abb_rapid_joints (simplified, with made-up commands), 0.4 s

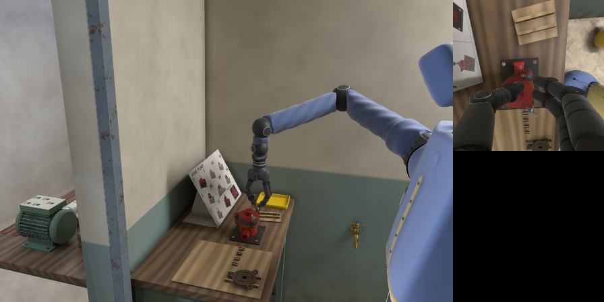R joints 112 57 -122 108 -74 7 -39, 711 -427 155, 0 0 -100, -100 3 0, 14, tips 0 -19 177, 15 18 178, -15 17 178. Torso joints 735. Base. Camera 296 1044 882, 35 -89 -30, -93 -37 1
MoveAbsJ [112.2,56.6,-121.9,107.8,-74.0,7.0,-39.2], v10, fine, tool0;
g_MoveTo 14.3;
Set_thumb [0.0,-19.3,176.5];
Set_index [15.2,18.0,178.4];
Set_middle [-15.2,17.2,178.0];
Set_torso [735.4];
Set_base [0.0,0.0,0.0];

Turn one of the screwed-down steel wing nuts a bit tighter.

MoveAbsJ [112.0,56.6,-122.0,107.8,-73.8,6.6,-40.0], v10, fine, tool0;
g_MoveTo 14.1;
Set_thumb [0.0,-18.8,177.2];
Set_index [15.2,17.8,178.4];
Set_middle [-15.2,18.0,177.9];
